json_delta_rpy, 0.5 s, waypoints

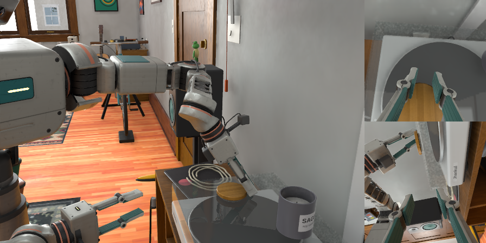R 409 214 136, 12 99 0, 0 0 -100, 44. L 590 468 153, 38 39 -84, 71 -71 0, 30. Camera 1008 -253 601, -65 70 -31, 74 68 -1

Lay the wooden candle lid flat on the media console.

{"right": {"position": {"x": 0.2, "y": -0.1, "z": 0.1}, "rotation": {"roll": -0.2, "pitch": 0.0, "yaw": 0.0}}, "left": {"position": {"x": -73.7, "y": -73.5, "z": 0.4}, "rotation": {"roll": -0.7, "pitch": -0.3, "yaw": 1.1}}}
